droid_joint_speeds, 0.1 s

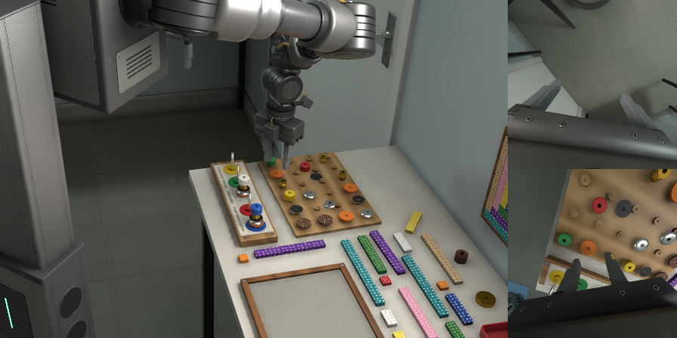R joints 69 29 -110 85 -58 -16 -27, 480 -241 69, -1 0 -100, -14 -99 0, 43. L joints 38 -6 -6 65 -3 -103 11, 633 172 170, 0 0 -100, 0 100 0, 110. Torso joints 888. Camera -801 -832 1010, 73 37 -57, 48 -88 3

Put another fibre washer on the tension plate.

[0.01, -0.07, -0.03, -0.14, 0.02, 0.08, -0.25, 0.61, 0.00, 0.00, 0.00, 0.00, 0.00, 0.00, 0.00, 0.00, 0.000]
